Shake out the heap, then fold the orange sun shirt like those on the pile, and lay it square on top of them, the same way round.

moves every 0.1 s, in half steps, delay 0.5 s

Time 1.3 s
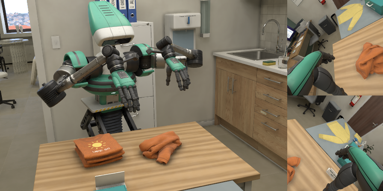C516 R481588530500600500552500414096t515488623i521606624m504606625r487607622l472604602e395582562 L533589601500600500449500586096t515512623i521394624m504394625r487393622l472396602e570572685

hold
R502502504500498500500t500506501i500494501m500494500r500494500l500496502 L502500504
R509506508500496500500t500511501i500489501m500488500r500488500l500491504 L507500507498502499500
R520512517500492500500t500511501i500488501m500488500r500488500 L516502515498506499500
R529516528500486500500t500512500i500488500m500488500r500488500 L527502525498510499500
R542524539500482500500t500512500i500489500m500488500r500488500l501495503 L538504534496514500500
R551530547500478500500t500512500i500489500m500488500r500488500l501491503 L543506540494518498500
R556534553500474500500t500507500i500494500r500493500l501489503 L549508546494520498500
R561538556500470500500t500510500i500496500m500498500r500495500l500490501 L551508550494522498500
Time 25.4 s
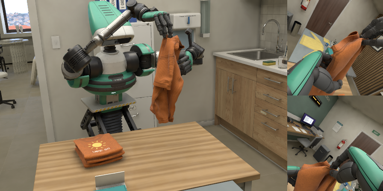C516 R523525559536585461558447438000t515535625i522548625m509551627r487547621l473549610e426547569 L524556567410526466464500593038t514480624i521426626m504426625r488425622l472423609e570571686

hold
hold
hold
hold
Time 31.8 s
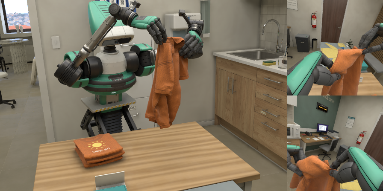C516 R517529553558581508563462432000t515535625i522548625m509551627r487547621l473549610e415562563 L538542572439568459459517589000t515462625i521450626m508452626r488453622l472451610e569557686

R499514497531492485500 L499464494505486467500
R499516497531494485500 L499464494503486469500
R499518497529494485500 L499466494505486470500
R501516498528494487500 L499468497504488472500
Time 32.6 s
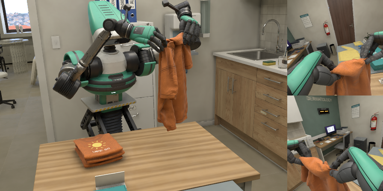C516 R517534553569558542564477426000t515535625i522548625m509551627r487547621l473549610e413576562 L540530570479588457453530583000t515462625i521450626m507452626r488453622l472451610e563543679

R502506501509498497500e506518502 L498490499501496491500
L500494500500498496500
hold
hold
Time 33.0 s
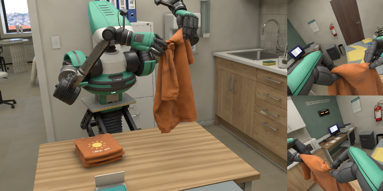C516 R518536553572546552565484425000t515535625i522548625m509551627r487547621l473549610e412582562 L541525569496590457452536580000t514461625i521450626m504453625r488453622l472451610e560537675

hold
hold
hold
Rt504535484l499500500
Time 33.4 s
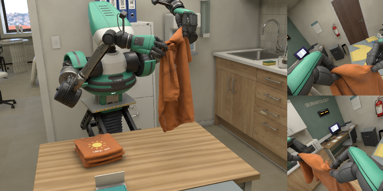C516 R518537554572542555565486425000t515535625i522548625m509551627r487547621l473549610e413585562 L541524569501591458452537580000t514461625i521450626m503453625r488453622l472451610e558535675

Rt503522491i498494497m496495496r499508502l498508501
Rt501499498i500514501m495512499r499520502l497518501
R499500502501500498500t501483500i500523501m496523499r500527500l500527500
Rt501479500i500524500m498520499l501520499
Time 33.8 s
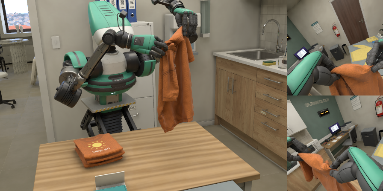C516 R518536554572542555565486425000t515535625i522548625m509551627r487547621l473549610e413584562 L541524569501591458452537579000t514461625i521450626m503453625r488453622l472451610e558535675

R500500500t500482501i500518499m499513499
Rt500493500i500509499m500506499r500505500l501505499
Rt500499500i500503500m500503500r500502500
hold
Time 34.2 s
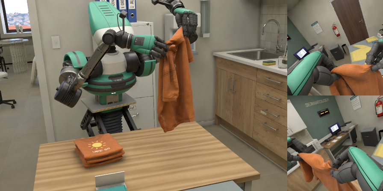C516 R518537554572542555565486425003t515537623i521554625m505557626r486560623l470561611e413584562 L541524569501591458452537580000t514461625i521450626m503453625r488453622l472451610e558535675

hold
hold
R501500503
hold
